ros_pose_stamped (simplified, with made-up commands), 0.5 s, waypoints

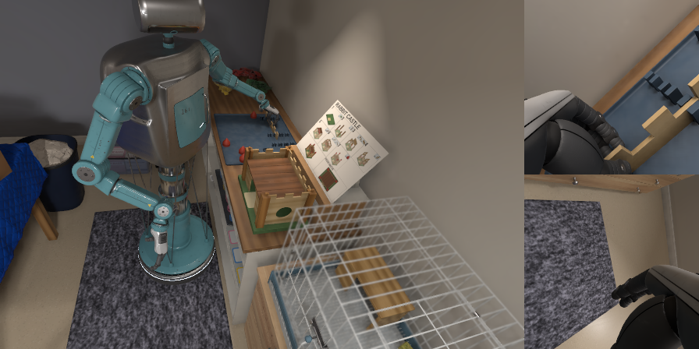R 156 -361 732, -53 -18 -83, 74 -57 -35, 96, tips 15 -12 123, 21 106 124, 4 106 125. L 252 728 843, 5 4 -100, -79 -61 -7, 9, tips 15 -35 124, 21 -60 125, 4 -58 125. Base. Camera 678 -838 1774, -20 73 -65, 91 38 15
right_pose: {position: {x: 0.1556, y: -0.3608, z: 0.7321}, orientation: {x: -0.838, y: -0.459, z: 0.289, w: 0.051}}
right_gripper: {position: 0.0960}
right_thumb: {thumb_x: 0.0151, thumb_y: -0.0120, thumb_z: 0.1231}
right_index: {index_x: 0.0212, index_y: 0.1056, index_z: 0.1243}
right_middle: {middle_x: 0.0041, middle_y: 0.1063, middle_z: 0.1253}
left_pose: {position: {x: 0.2524, y: 0.7284, z: 0.8429}, orientation: {x: -0.896, y: 0.443, z: -0.015, w: 0.031}}
left_gripper: {position: 0.0092}
left_thumb: {thumb_x: 0.0150, thumb_y: -0.0348, thumb_z: 0.1244}
left_index: {index_x: 0.0209, index_y: -0.0601, index_z: 0.1252}
left_middle: {middle_x: 0.0040, middle_y: -0.0578, middle_z: 0.1253}
base: {forward: 0.0000, left: 0.0000, turn_left: 0.000}

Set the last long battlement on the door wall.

right_thumb: {thumb_x: 0.0150, thumb_y: -0.0120, thumb_z: 0.1231}
right_middle: {middle_x: 0.0040, middle_y: 0.1063, middle_z: 0.1253}
left_gripper: {position: 0.0000}
left_thumb: {thumb_x: 0.0151, thumb_y: -0.0393, thumb_z: 0.1240}
left_index: {index_x: 0.0209, index_y: -0.0531, index_z: 0.1252}
left_middle: {middle_x: 0.0039, middle_y: -0.0551, middle_z: 0.1250}
